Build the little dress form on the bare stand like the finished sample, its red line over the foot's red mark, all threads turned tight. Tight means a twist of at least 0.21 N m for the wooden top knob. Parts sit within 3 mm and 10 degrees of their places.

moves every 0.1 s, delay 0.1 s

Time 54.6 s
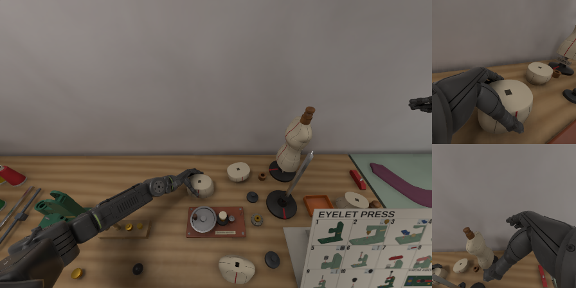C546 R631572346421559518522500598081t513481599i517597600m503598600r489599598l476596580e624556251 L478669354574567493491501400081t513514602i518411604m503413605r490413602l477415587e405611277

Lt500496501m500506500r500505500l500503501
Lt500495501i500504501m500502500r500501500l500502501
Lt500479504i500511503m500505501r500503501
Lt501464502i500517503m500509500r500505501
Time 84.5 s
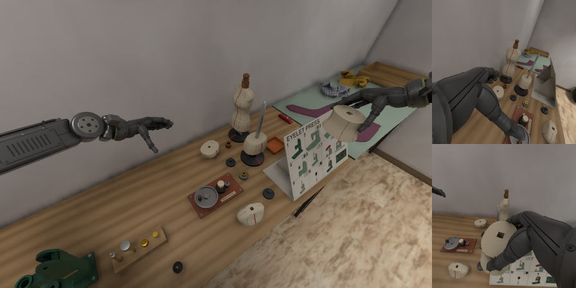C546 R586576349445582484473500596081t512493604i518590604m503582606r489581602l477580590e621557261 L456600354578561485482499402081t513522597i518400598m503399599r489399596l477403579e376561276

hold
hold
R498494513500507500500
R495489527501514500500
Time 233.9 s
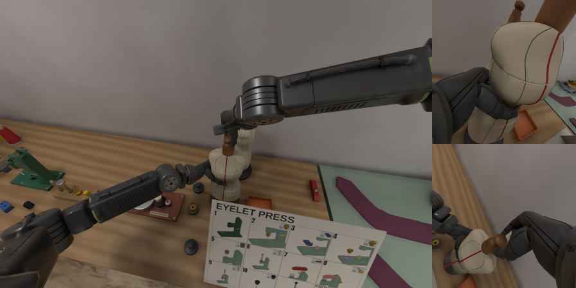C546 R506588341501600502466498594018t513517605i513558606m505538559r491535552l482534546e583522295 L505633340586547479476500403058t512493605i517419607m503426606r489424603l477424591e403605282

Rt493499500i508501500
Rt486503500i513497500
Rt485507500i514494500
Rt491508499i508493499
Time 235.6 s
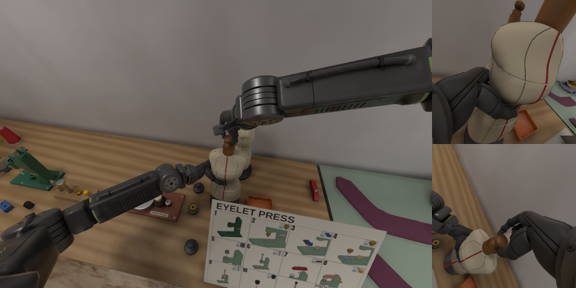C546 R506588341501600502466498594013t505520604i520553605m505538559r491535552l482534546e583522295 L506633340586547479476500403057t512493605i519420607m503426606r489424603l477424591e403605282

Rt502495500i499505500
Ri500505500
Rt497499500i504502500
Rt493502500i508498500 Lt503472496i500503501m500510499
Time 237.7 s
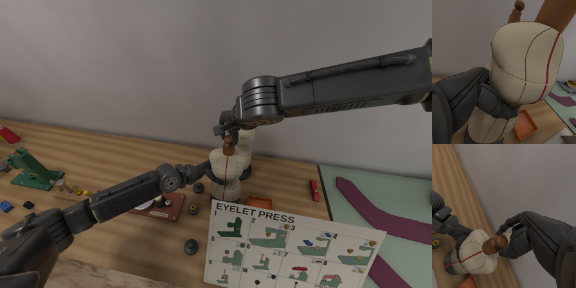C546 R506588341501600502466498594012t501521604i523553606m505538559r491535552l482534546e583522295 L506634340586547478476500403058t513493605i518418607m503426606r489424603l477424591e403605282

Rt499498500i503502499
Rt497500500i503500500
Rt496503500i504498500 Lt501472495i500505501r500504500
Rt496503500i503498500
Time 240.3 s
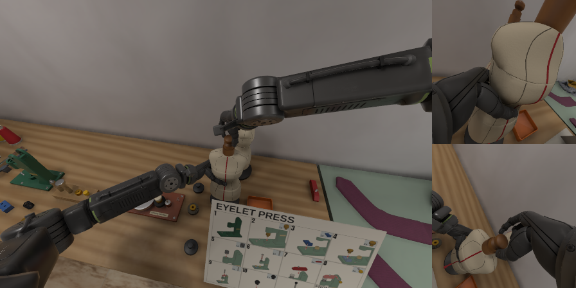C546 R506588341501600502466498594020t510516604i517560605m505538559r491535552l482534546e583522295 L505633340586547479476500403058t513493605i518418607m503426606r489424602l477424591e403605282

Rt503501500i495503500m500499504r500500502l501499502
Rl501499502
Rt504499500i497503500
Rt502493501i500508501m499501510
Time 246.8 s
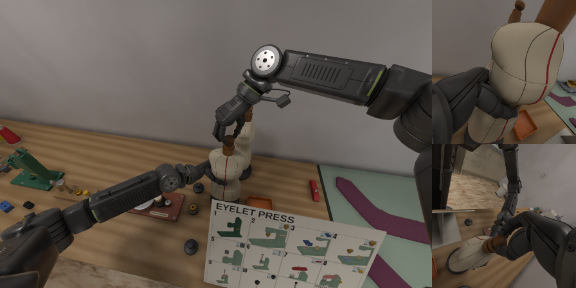C546 R506587340500600499409500458020t509521604i519553605m506555605r492535547l482535543e580541303 L505634340586547478476500403058t512493605i518418606m503426606r489424602l477424591e403605282

R500500499501513500500t509535484i498482493r499501500
R501500499501518500500e511492493
R501500499500520500500
R501500498500520500500t511535484
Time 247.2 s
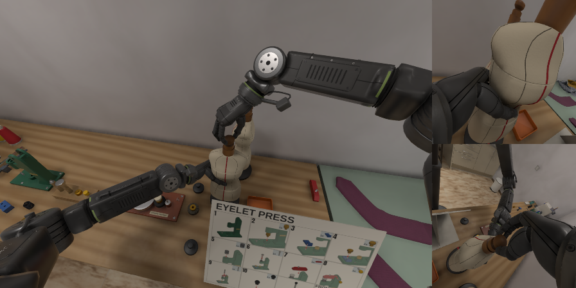C546 R506587340500600500404500471020t508521604i522552605m506555605r491536547l482535543e583539302 L505633340586547478476500403058t512493605i518418606m503426606r489424602l477424591e403605282

R500500498500520500500
R500500499500520500500t514535484m498482491
R500500498500519500500
R501500498500514500500
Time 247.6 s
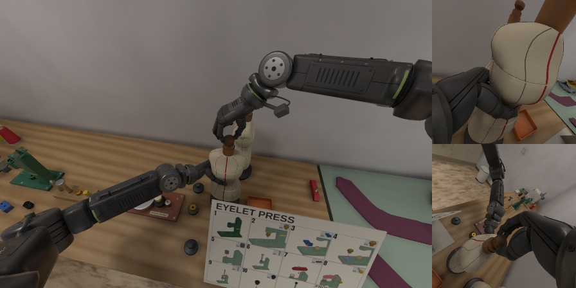C546 R506587340500600499400500493020t508521604i522552605m506555605r491536547l482535543e586536299 L505633340586547478476500403058t512493605i518418607m503426606r489424602l477424591e403605282

Re502493497
Rt515535483i495483493
hold
hold
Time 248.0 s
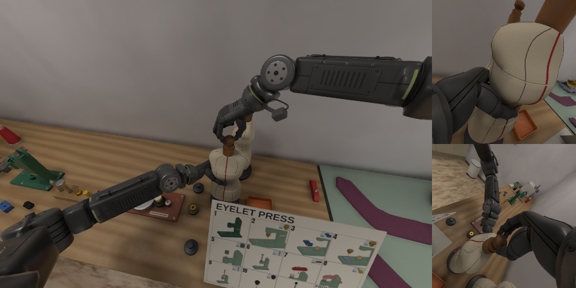C546 R506587340500600499400500502020t509521604i521552605m506555605r491536547l482535543e588534297 L506634340586547478476500403058t512493605i518418607m503426606r489424602l477424591e403605282

hold
R500500498500506500500t516536483i496482492
R500500498500513500500
R500500498500518500500
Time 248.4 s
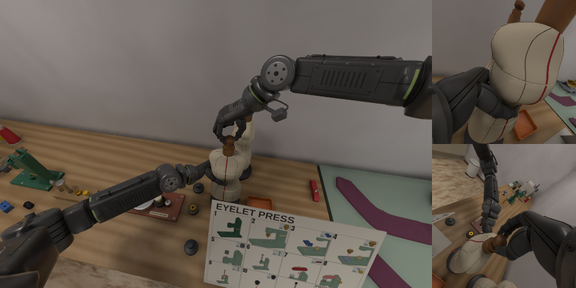C546 R506587340500600499400500505020t510521604i521553605m506555605r491536547l482535543e588533297 L506634340586547478476500403058t512493605i518418607m503426606r489424602l477424591e403605282

R500500498500520500500 Lt502472495
R500500498500520500500
R500500498500520500500e495476492
R500500497500520500500
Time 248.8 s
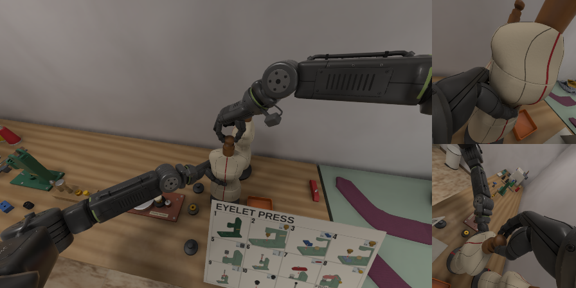C546 R506587340500600499404500526020t511521604i520553605m506555605r491536547l482535543e588529295 L505634340586547478475500403058t512493605i518418607m503426606r489424602l477424591e403605282

R500500497500519500500
R500500498500514500500t515536482
hold
R501500499t505531485m498482491
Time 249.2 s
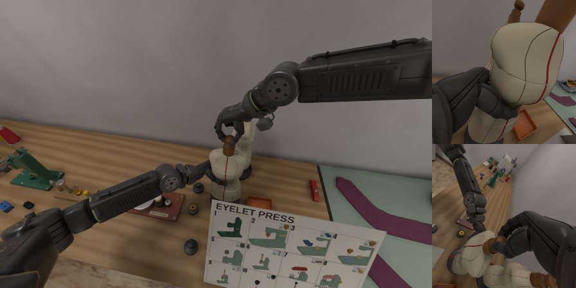C546 R505587340499600499411500545000t526544595i518545602m506548602r491536547l482535543e586520292 L506633340586547478475500403058t513493605i518419607m503426606r489424602l477424591e403605283

Rt492510496i499488496m499488495
R502499499500501499500t491506499m499488495
Rt491507498i498488496m500488495
Rt491511495i496488495m500487494
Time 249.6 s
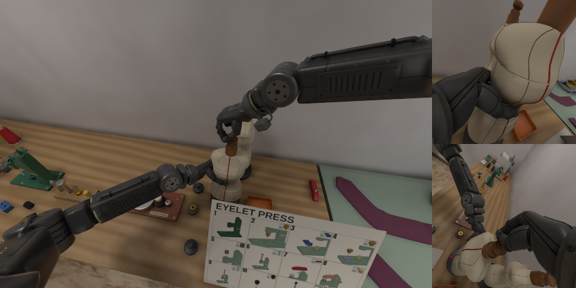C546 R505587340499600499411500546000t527546596i520542603m503546603r491536547l482535543e586519292 L506633340586547478475500403058t514493605i519419607m503426606r489424602l477424591e403605282

Rt491513494i496488495m502487494
R501500499500500500500t490513492m501486493 L501499499500500500500
Rt490515492i495488495
Rt491515491i495488495m500486493
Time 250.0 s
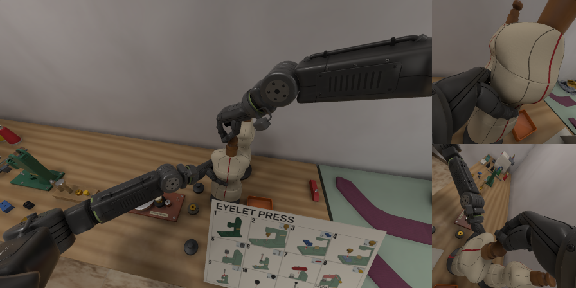C546 R505587340500600499411500546000t528545597i520540603m504543603r491536547l482535543e585519292 L507633340586547478475500403058t513493605i519419607m504426606r489424602l477424591e403605282

Rt492514490i495487494 L499500500
Ri495486494
Rt491510493i495489496m499491496r500501498l500501499
R502498498t490504497i495496498m500495498l500501498
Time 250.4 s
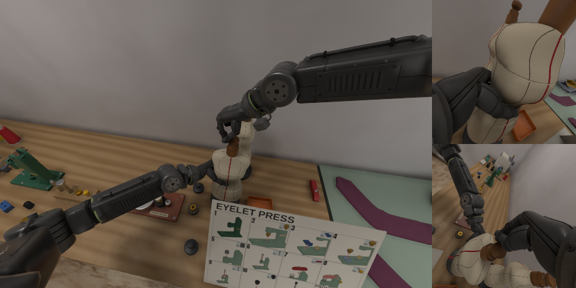C546 R505587340499600499411500546000t528544597i521539604m505540602r491536547l482535543e585519292 L507633340586547478475501403058t513493605i519419607m503426606r489424602l477424591e404606282

R502493498t488497501i495501500m500499500
R502488498t487489505i497505502m499502501r500501498l500501499
R502484498t490489504i500503501r500500501l500500501
R501481498i500502501r500499503l501499503
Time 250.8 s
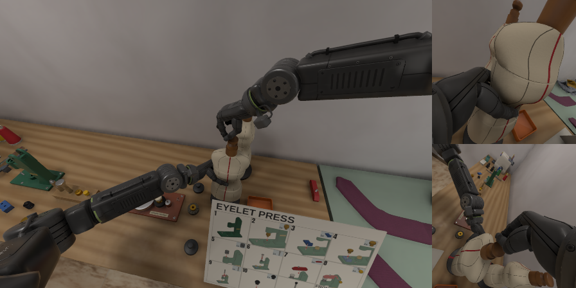C546 R505584340500600499411500546000t522536600i517543606m505546606r491537545l481536541e586519291 L506633340586547478475500403058t513493605i518419607m503426606r489424602l477424591e404605282

R501481498t494495501r500498504l501498504
R501483499t498504499i500497499m500497498r500499504
R501488499t498494502i502500500m500501501r500499505l501498504
Rt498496502i502500500m500499501r500499506l501499505
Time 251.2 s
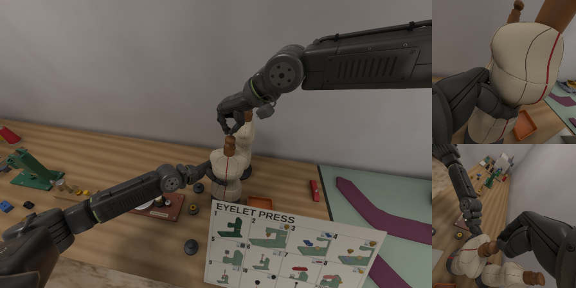C546 R505579340500600499411500546000t516533601i517543606m505542604r491535550l482534545e587518290 L506633340586547478475500403058t513493605i517419607m503426606r489424602l477424591e403605282

Rt499496502
hold
Rt499501501l500500501
Ri501502500m500504500
R502500498500497500500t499495501i501512500m500513500
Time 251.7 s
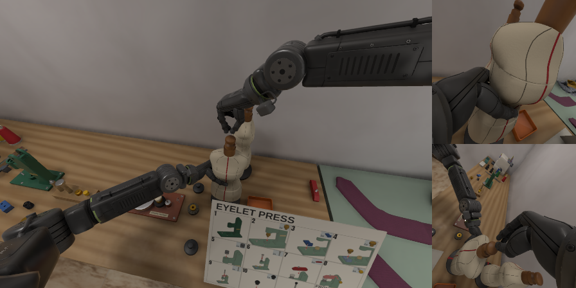C546 R505578340500600499411500546001t514529603i519543606m505542605r491534555l482533550e587517290 L506633340586546478476500403058t513493605i517419607m503426606r489424602l477424591e403605282

R502500498500492500500t499489501i501516500m500517500
R502500499500489500500t499485501i500518500m500518500
R502500499501487500500t500486500i500515499m500515500
R502500499501486500500t500491500e502514507 Lt500472495r501504500
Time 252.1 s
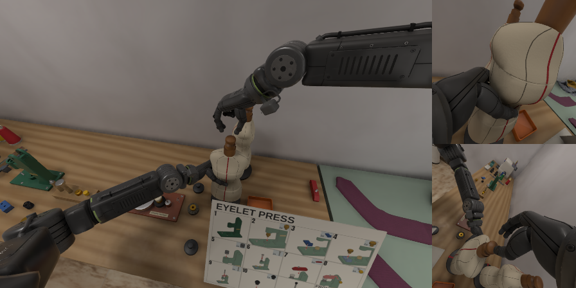C546 R505579340500600499407500537035t513515604i520562606m505563605r491534555l482533550e588521291 L506633340586546478476500403058t512493605i517419607m503426606r489424602l477424591e403605282

R502500498501486500500i500505500
R502500498500486501500
R502499499500486501500
R502500499500486500500
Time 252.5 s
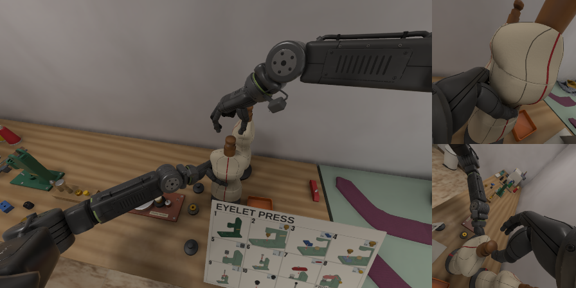C546 R506579340500600500403500523044t512511604i520567605m505568605r491534555l482533550e588524293 L506634340586546478476500403058t512493605i517419607m503426606r489424602l477424591e403605282

R502500499500487500500
R502500498500487500500
R502500498500486500500
R502499498500486500500
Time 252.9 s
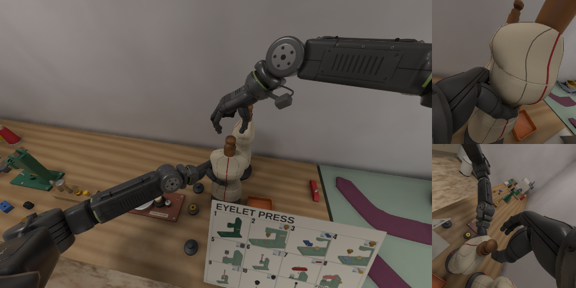C546 R506579340500600499400500508045t513511604i520567605m505568605r491534555l482533550e588529295 L506634340586546478475500403058t512493605i517419607m503426606r489424602l477424591e403605282

R502499499501486500500
R501503498500490500500e495506505
R501507498
R500510498500498500500
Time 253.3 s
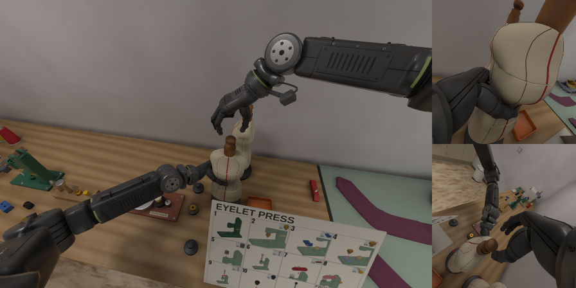C546 R507579340500600500400500493045t513511604i520567605m505568605r491534555l482533550e587532297 L506634340586546478475500403058t512493605i517419607m503426606r489424602l477424591e403605282

R500512499
R501512499
R501513499
R501512498
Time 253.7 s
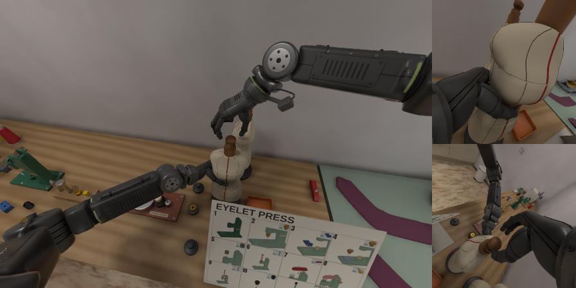C546 R507583340500600500400500492045t513511604i520567605m505568605r491534555l482533550e587534297 L506634340586546478475500403058t512493605i517419607m503426606r489424602l477424591e403605282

R500512498
R500510498
hold
Lt502472495r499504500
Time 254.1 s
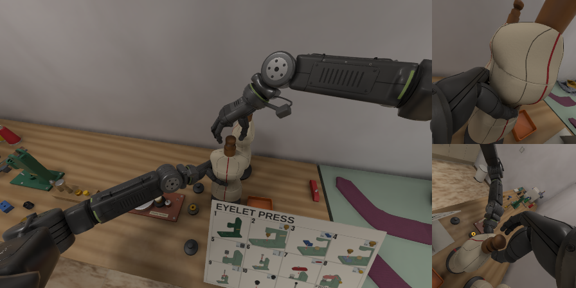C546 R507587340500600500400500493045t513511604i520567605m505568605r491534555l482533550e587536298 L506634340586546478475500403058t512493605i517419607m503426606r489424602l477424591e403605282

hold
hold
R502499498t500505500i500496500m500496500
Rt500506500i500495500m500495500
R502498498i500495500
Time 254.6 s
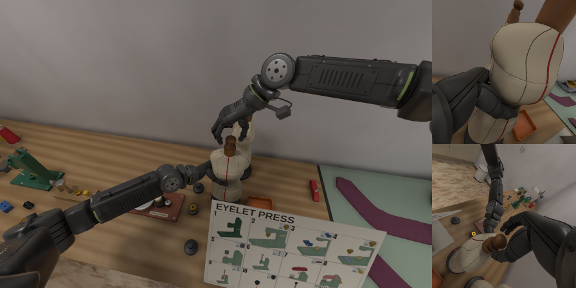C546 R507588340500600500400500493040t513513604i520566606m505566605r491534555l482533550e587536298 L506634340586546478475500403058t512493605i517419607m503426606r489424602l477424591e403605282

Rt500504500i500495500m500495500
R501499498t500504500i500494500m500495500
Rt500504500i500494500m500495500
Rt500504500i500494500m500495500
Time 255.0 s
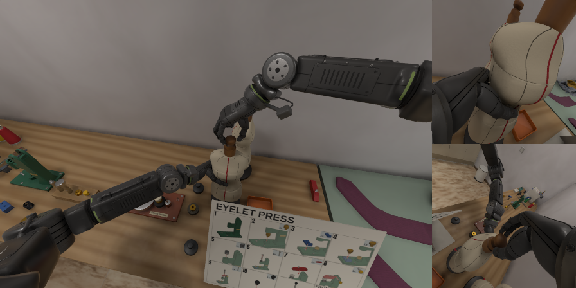C546 R507587340500600500400500493029t513518604i520559606m505559605r491534555l482533550e588536298 L506634340586546478475500403058t512493605i517419607m503426606r489424602l477424591e403605282

Rt500504500i500499500m501500500
Rt500504500m500501500
Rt500507499i500494499m500496499
Rt502520494i499486496m499488496r500500498l500500498
Rt504531487i498480493m499482493
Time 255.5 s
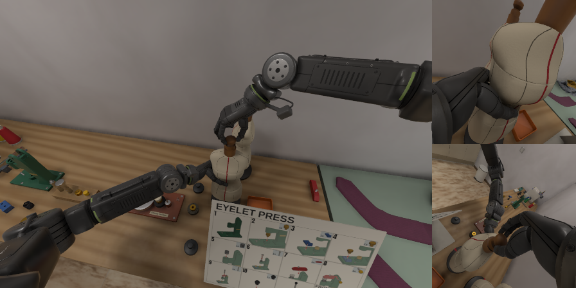C546 R507587340500600500400500493024t513522605i520557606m505558605r491534555l482533550e588536298 L506634340586546478475500403058t512493605i517419607m503426606r489424602l477424591e403605282

R501500499501503500500t504533484i497480492m499482492r500500498l501500498
R501499499501510500500t504531486i496482494m500483493r500500498l501500498e502492496
R501499499500516500500t503526490i497485495m500485494r500500498
R500500499500520500500t504529488i497483494m500483493r500500498l500500498
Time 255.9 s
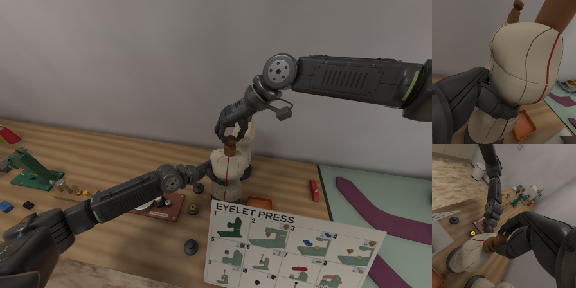C546 R507587340500600500400500498020t512523604i520554605m505557605r492534552l483533547e588535297 L506633340586546478475500403058t512493605i517419607m503426606r489424602l477424591e403605282

R501500499500518500500t505532485i497482493m499482492r500500498l500500498
R501500499t507534483i496482493m499481491r500500498
Rm498480491r500500498l500501498
Rt509534484r500501498
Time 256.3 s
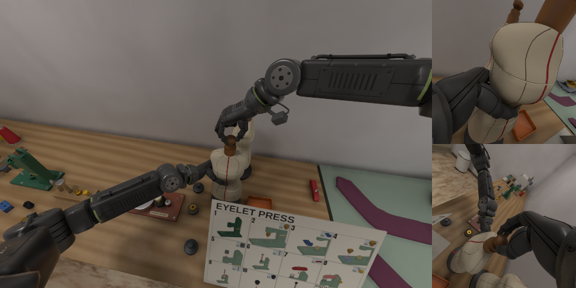C546 R507587339500600500401500515019t509523604i522553605m507558605r492534550l482533545e590531295 L506633340586546478475500403058t512493605i517418607m503426606r489424602l477424591e403605282

Rt510534484r500501498
hold
R500500499500502500500
R500500499500507500500t510534483r500501499l500501499
R500500499500513500500e499486495
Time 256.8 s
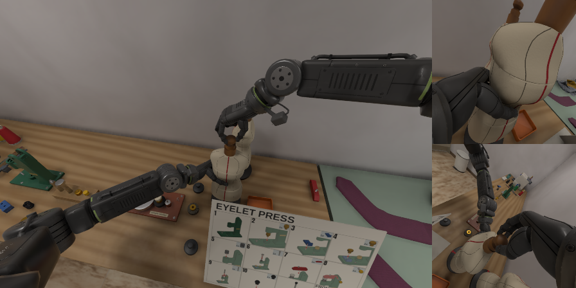C546 R507587339500600500401500517019t510523604i522553605m504557605r492535548l482534544e590530295 L506633340586546478475500403058t512493605i517418607m503426606r489424602l477424591e403605282

R500500499500517500500
R500499499500518500500t512534483i495482492
R500499499500514500500
hold
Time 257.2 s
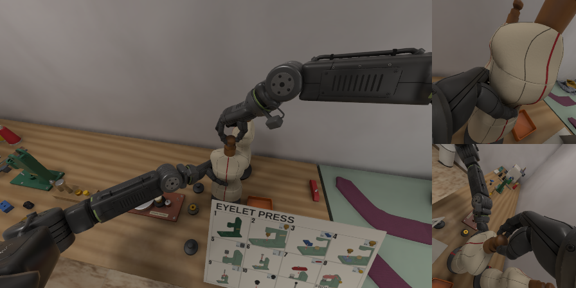C546 R507587339500600500405500531019t508523604i522552605m504557605r492536547l482535543e589526293 L506633340586546478475500403058t512493605i517418606m503426606r489424602l477424591e403605283

Rt515535483
hold
hold
Rt513527490i496486495m500484494
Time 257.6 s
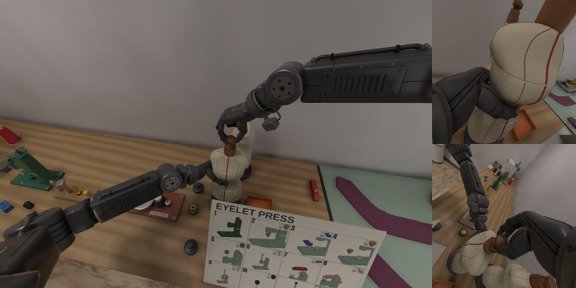C546 R507587339500600500407500537019t507523604i522551605m505557605r492536547l482535543e589523292 L506633340586546477475500403058t512493605i517418606m503426606r489424602l477424591e403605283

Rt505510498i498495499m500494499
Rt500499500i500501500m500501500
Rt500499500
Rt500499499i500502499m499502499
R501500499t501499500i500502500m500502500
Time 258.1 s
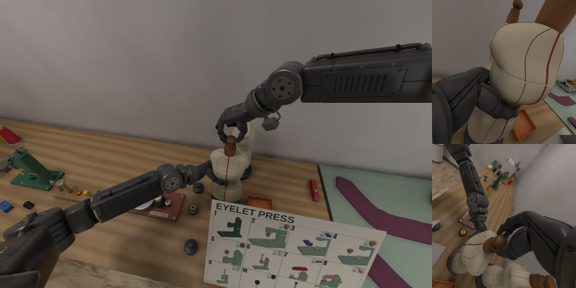C546 R507587339500600500407500538023t507521604i523553605m505559606r492536547l482535543e589523292 L506633340586546478475500403058t512493605i517418607m503426606r489424602l477424591e403605283

Rt501494500i500506500m500505500r500500501l500499501
Rt503490500i499513500m500510500r500499504l500500502
Rt504492500i498512500m500507500r500499503l500499503
Rt504496500i497507500m501503500r500499506l501499505
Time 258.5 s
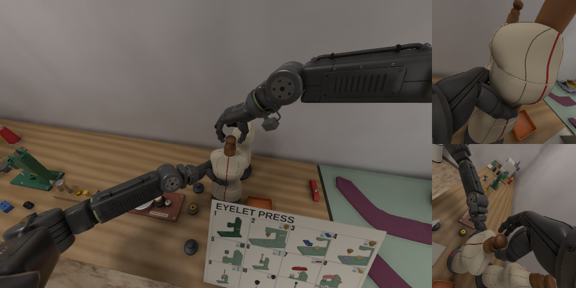C546 R507587339500600500408500538038t509514604i522563605m505566605r492535550l482535544e589523292 L506633340586546478475500403058t512493605i517418607m503426606r489424602l477424591e403605282

Ri498501500m501499500r500499504
Rr500499504
Rr500500502l500500501
Rl500500501
hold
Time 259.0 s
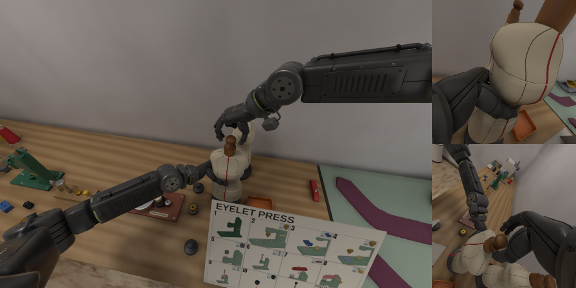C546 R507587339500600500408500538042t512512604i520566605m505567605r492534555l482533549e589523292 L506633340586546478475500403058t512493605i517418607m503426606r489424602l477424591e403605282

hold
Rl500499501
hold
hold
R499500498
hold
hold
R500499499
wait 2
R501492497t501495501i500506501m500506500 Lt500486499i501502501m500505500r500502500
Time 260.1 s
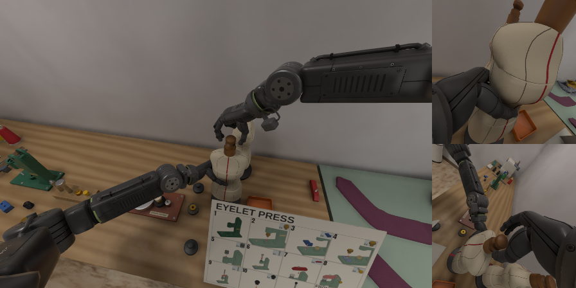C546 R507587339500600500408500538042t512512604i520566605m505567605r492534555l482532550e589523292 L506633340586547478475500403058t512493605i517418607m503426606r489424602l477424591e403605282

R503484495t501493501i500508501m500508500 Lt500499500i500499500m500501500r500500501
R507476490i500507500e507489489 Lt500501500m500499500r500499500l500499500
R513471484m500503500e513487483 Lt500501500i500498500m500498500r500498500
R521469475e522488475 Lt500501500m500498500r500498500l500497499
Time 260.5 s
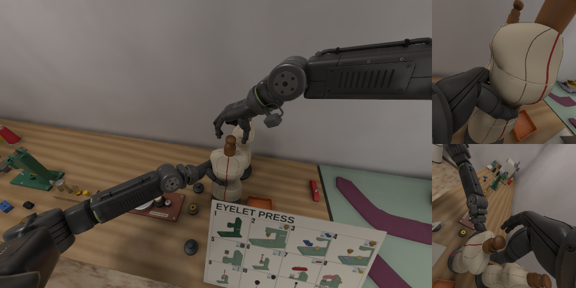C546 R508583338500600500408500538055t513506605i520573606m506574605r492534555l482532550e590522290 L506633340586547478476500403061t512495605i517417606m503425606r489423603l477423591e403605282

R528471468 L499498498t500502500m500497500r500497500l500497499
R533475463 L493498500t500512499i500497499m500490499r500492500l500491496
R534480461 L485498502t501516497i500495498m500487499r501492500l500491496
R531485464 L475496505t501512498i501493498r501493499l500493496
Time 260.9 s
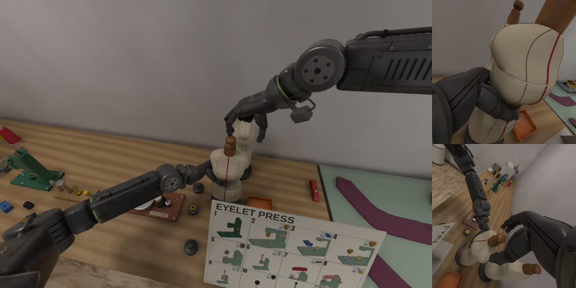C546 R516574330499600500408499538057t513505605i520575605m506574605r492534555l482532550e599518280 L506633340586547478475500403068t512499605i517417606m503420606r488419603l477419589e403605282

R525490470500500499500 L466494508t500505499r501495499
R515494481 L457490510t500501500i500496499
R507497490 L451485512r500498500
L450480512
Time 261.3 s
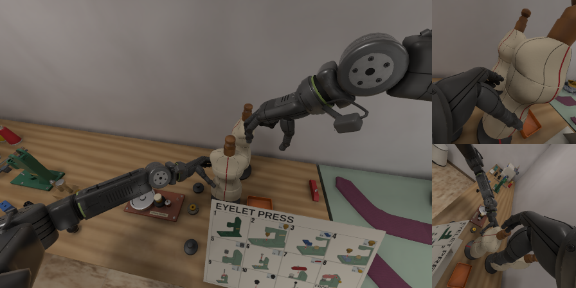C546 R525570320500600501408499538057t513505605i520575605m506574605r492534555l482532550e608520270 L494631343586547478476500403081t513511603i518411604m503410605r490410602l477414587e394597281

L452477511
L459477509
L468480506
L480486504
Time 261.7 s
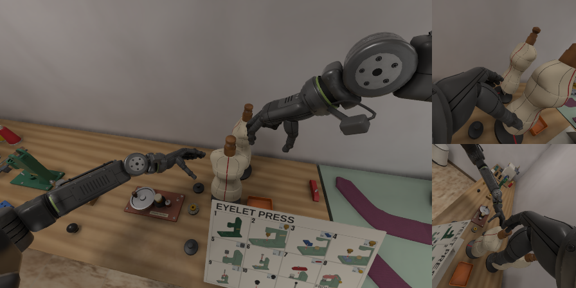C546 R525570319500600500408500538057t513505605i520575605m506574605r492534555l482532550e609520270 L480625347586547479476500403081t513510603i517411604m503410605r489410602l477414586e389594277

hold
hold
hold
hold
